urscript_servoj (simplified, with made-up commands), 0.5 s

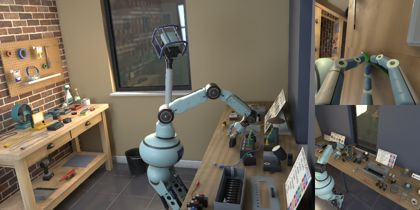R joints -17 55 73 30 81 33, 414 274 23, -62 35 -70, 61 -35 -71, 17, tips 0 -17 147, 15 8 147, -14 9 147. Torso joints 289. Base. Camera 695 -1974 908, -35 90 -26, 94 34 -10
servoj([-0.3039, 0.9608, 1.2754, 0.5213, 1.4111, 0.5819])
rq_move(224)
set_thumb([0.000, -0.017, 0.147])
set_index([0.015, 0.008, 0.147])
set_middle([-0.014, 0.009, 0.147])
set_torso([0.289])
set_base([0.000, 0.000, 0.0000])

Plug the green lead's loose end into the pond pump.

servoj([-0.3060, 0.9728, 1.2751, 0.5230, 1.3996, 0.5770])
set_thumb([0.000, -0.016, 0.147])
set_index([0.014, 0.010, 0.146])
